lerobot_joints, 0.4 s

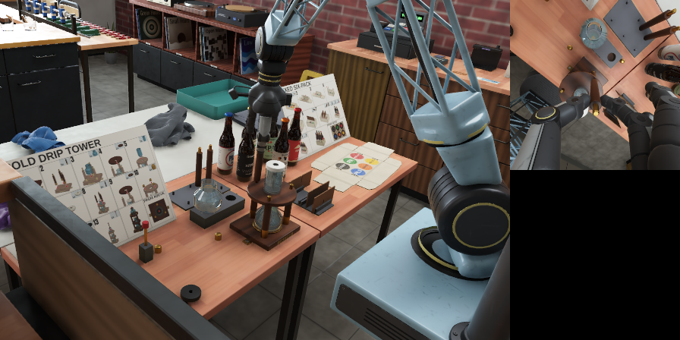R joints -33 28 -50 114 28 48 13, 638 -76 270, 4 -2 -100, 70 -72 4, 14, tips 0 -19 175, 30 95 176, 0 18 177, -30 102 174. Torso joints 505. Base. Camera -95 791 772, 58 -67 -46, -72 -69 10
{"j1.pos": -32.9, "j2.pos": 28.3, "j3.pos": -49.9, "j4.pos": 114.1, "j5.pos": 28.3, "j6.pos": 48.0, "j7.pos": 13.4, "grip.pos": 9, "thumb_x.pos": 0.0, "thumb_y.pos": -19.0, "thumb_z.pos": 175.2, "index_x.pos": 30.3, "index_y.pos": 94.8, "index_z.pos": 176.0, "middle_x.pos": 0.0, "middle_y.pos": 17.9, "middle_z.pos": 177.4, "ring_x.pos": -30.3, "ring_y.pos": 101.8, "ring_z.pos": 174.1, "t1.pos": 504.6, "forward.pos": 0.0, "left.pos": 0.0, "turn_left.pos": 0.0}

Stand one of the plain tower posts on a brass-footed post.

{"j1.pos": -34.1, "j2.pos": 30.1, "j3.pos": -51.9, "j4.pos": 113.9, "j5.pos": 30.7, "j6.pos": 49.0, "j7.pos": 22.9, "grip.pos": 0, "thumb_x.pos": 0.0, "thumb_y.pos": 7.0, "thumb_z.pos": 162.1, "index_x.pos": 30.3, "index_y.pos": 94.9, "index_z.pos": 175.9, "middle_x.pos": 0.0, "middle_y.pos": -23.2, "middle_z.pos": 153.3, "ring_x.pos": -30.3, "ring_y.pos": 107.7, "ring_z.pos": 169.7, "t1.pos": 504.2, "forward.pos": -0.2, "left.pos": 0.0, "turn_left.pos": 0.0}
